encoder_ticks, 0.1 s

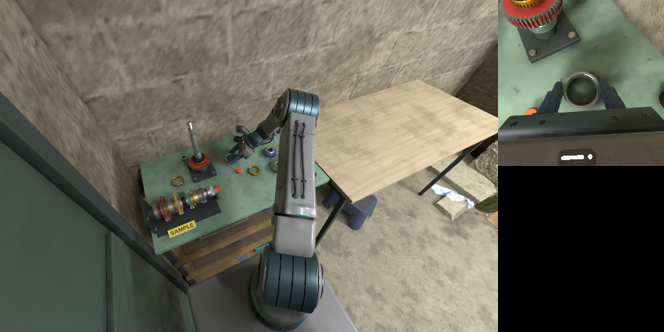R joints 34 62 14 83 46 49 52, 656 -96 21, 28 65 -70, 92 -39 0, 59. Torso joints 519. Camera -5 117 747, 60 -27 -76, -42 -91 0
2430,2753,2210,2995,2568,2605,2636,59,519

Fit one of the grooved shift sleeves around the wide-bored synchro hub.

2425,2704,2209,3020,2568,2618,2660,49,519
